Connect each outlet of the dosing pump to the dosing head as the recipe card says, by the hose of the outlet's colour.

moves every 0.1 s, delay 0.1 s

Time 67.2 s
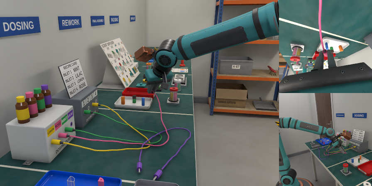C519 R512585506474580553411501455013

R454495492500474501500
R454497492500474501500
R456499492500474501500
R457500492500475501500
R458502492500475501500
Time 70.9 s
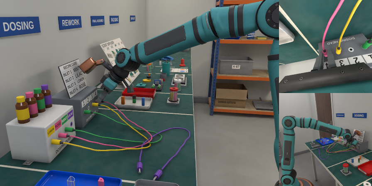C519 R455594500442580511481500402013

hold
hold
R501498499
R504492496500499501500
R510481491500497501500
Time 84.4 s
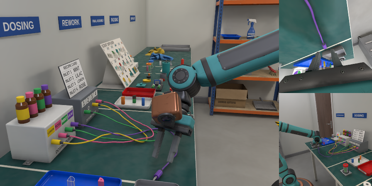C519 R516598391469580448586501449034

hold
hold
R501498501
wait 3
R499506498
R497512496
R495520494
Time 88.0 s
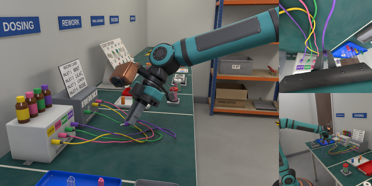C519 R489584427448580470549499413013

R464500565501526501500
R465501565501526501500
R465502564501526501500
R466504564501526500500
R466505563501525500500
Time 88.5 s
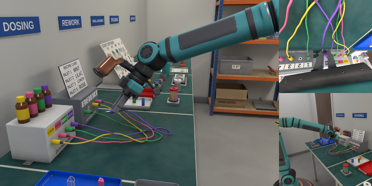C519 R477585450441580488520499402013

R465509562501525501500
R463513561501525501500
R464518553501522501500
R468523540501516500500
R477521525501510500500
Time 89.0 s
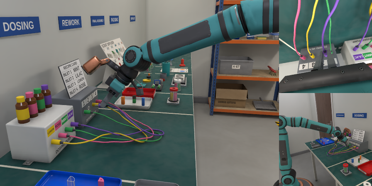C519 R462590473440580507487499401013

R487514512
hold
hold
hold
hold
R497499500
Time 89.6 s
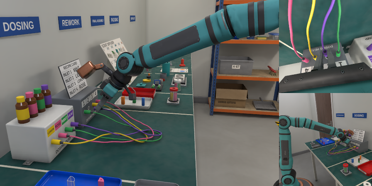C519 R458594478441580511481500402013

R494498501
R489498502
R486499502
R484499502
R483499503500500501500
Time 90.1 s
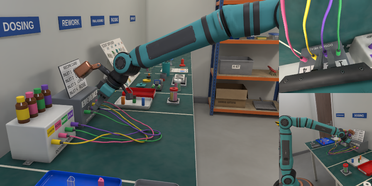C519 R454594479441580511481500402013

R482499503
R483499503
R483500503
R485500503
R494500501
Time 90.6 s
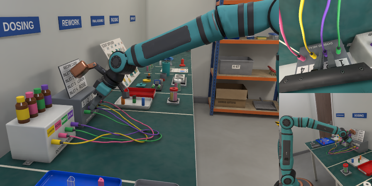C519 R452594479443581511481500402013

R500500500
R501500499
hold
R501499499500500501500
hold
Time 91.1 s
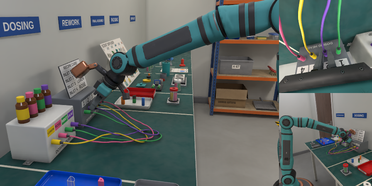C519 R452594479441580511481500402013

hold
hold
R500499499500500501521
hold
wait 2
R504492499
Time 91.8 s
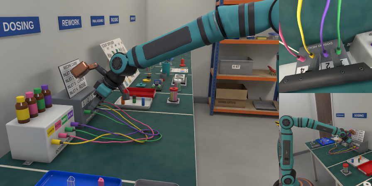C519 R451595479441580511481500402034

R509482498
R518469497
R528458495
R536452493
R541449492
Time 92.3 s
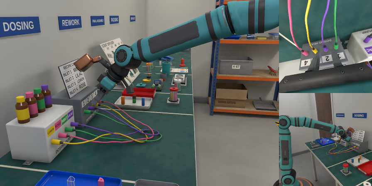C519 R458584478440580511481500402034

R540454492
R536462493
R527474495
R516484497
hold
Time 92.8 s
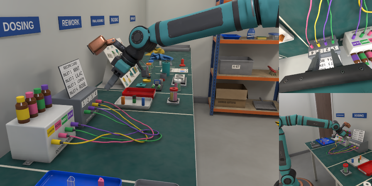C519 R470570476440579511481500402034

hold
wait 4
R502498499
hold
hold
hold
